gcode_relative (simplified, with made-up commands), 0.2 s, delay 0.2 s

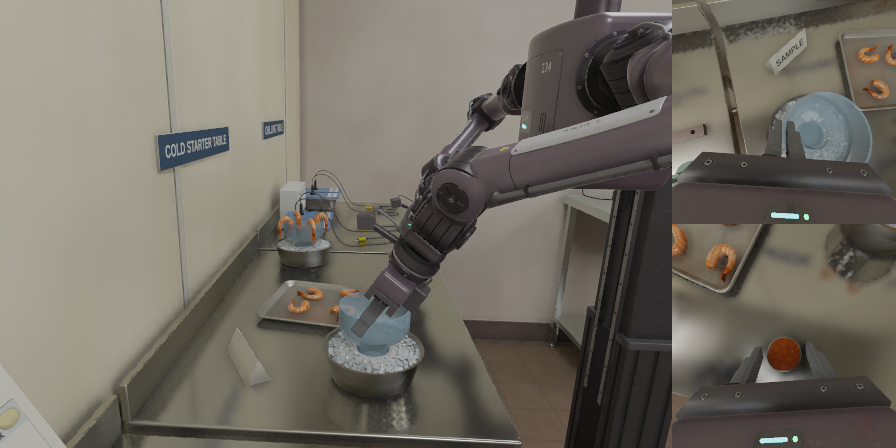R 346 -259 39, 40 14 -91, 34 -94 0, 62. L 446 250 118, 50 -18 -85, -33 -94 0, 5. Base. Camera 453 862 435, 6 -97 -25, -100 -6 2

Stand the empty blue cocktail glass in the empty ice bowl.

T1 G91 G1 X0.1 Y0.0 Z-1.6 A0.0 B0.1 C0.0 S51.8
T2 G91 G1 X0.3 Y-0.2 Z-1.1 A-0.1 B-0.1 C0.0 S24.4
